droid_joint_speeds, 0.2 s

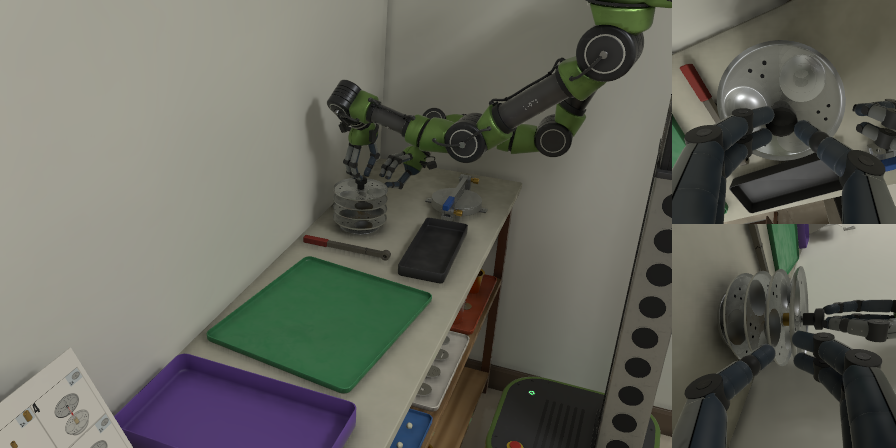R joints -4 15 81 31 -80 -65, 633 -3 114, 37 89 -26, 10 24 97, 16, tips 0 -17 146, 12 16 146, -12 16 147. L joints -6 43 61 41 -112 83, 676 96 164, 0 0 -100, -42 -91 0, 19, tips 0 18 146, 12 -18 147, -12 -18 147. Torso joints 708. Base. Camera -5 1887 964, 35 -82 -45, -92 -40 2

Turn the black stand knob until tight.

[0.00, -0.01, 0.01, 0.00, 0.00, 0.00, 0.87, 0.000, 0.000, 0.000, 0.000, 0.000, 0.000, 0.000, 0.000, 0.000, 0.00, -0.01, 0.04, 0.01, -0.02, 0.01, 0.85, 0.000, 0.000, 0.000, 0.000, 0.000, 0.000, 0.000, 0.000, 0.000, 0.001, 0.000, 0.000, 0.00]
